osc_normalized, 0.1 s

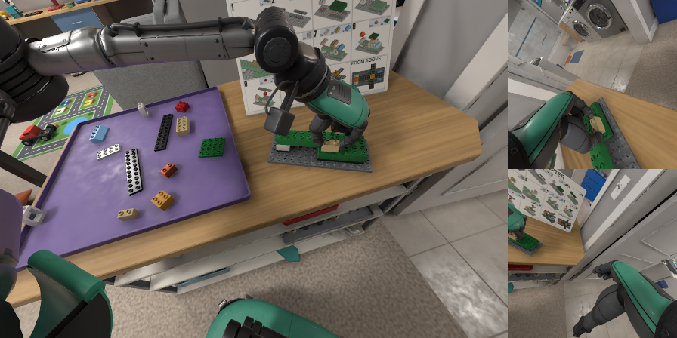R 389 -303 278, 0 0 -100, 100 -1 0, 96, tips 15 -12 123, 21 106 124, 4 106 125, -13 107 122, -28 104 102. L 523 10 68, 23 3 -97, -12 99 0, 15, tips 15 -25 124, 15 -65 125, 7 -45 63, -10 -43 56, -22 -42 51. Base. Camera 232 32 348, 53 30 -79, 34 -93 -13

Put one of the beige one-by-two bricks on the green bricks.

[0.000, 0.000, 0.000, 0.000, 0.000, 0.000, -1.00, 0.000, 0.000, 0.000, 0.000, 0.000, 0.000, 0.000, 0.000, 0.000, 0.000, 0.000, 0.000, 0.000, 0.000, 0.000, 0.000, 0.000, 0.000, 0.000, 0.000, 0.000, 1.00, 0.000, 0.000, 0.000, 0.000, 0.000, 0.000, 0.000, 0.000, 0.000, 0.000, 0.000, 0.000, 0.000, 0.000, 0.000, 0.000, 0.000, 0.000]
